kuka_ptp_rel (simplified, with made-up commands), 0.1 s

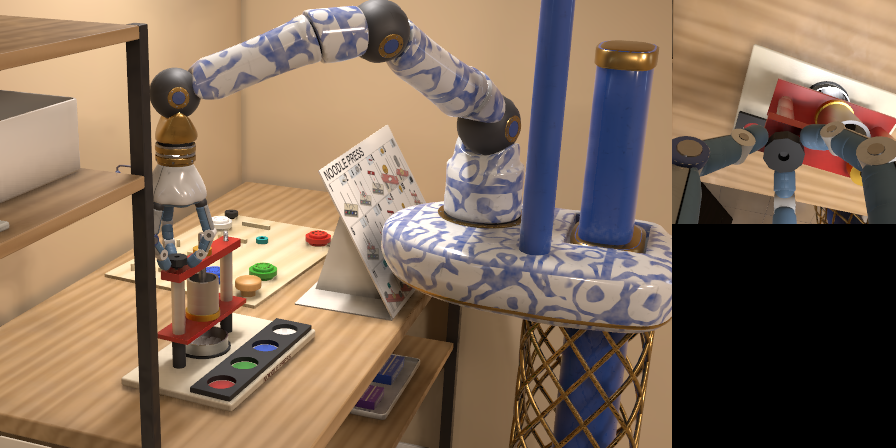R joints -66 52 -30 65 26 68 142, 437 458 199, 1 2 -100, -26 -97 -2, 31, tips 0 -23 146, 20 12 146, -20 12 147. Torso joints 593. Base. Camera -263 1713 725, 32 -90 -31, -94 -34 3

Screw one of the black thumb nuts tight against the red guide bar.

GRIP(35.0)
SET_index({index_x -1.4, index_y -0.4, index_z 0.0})
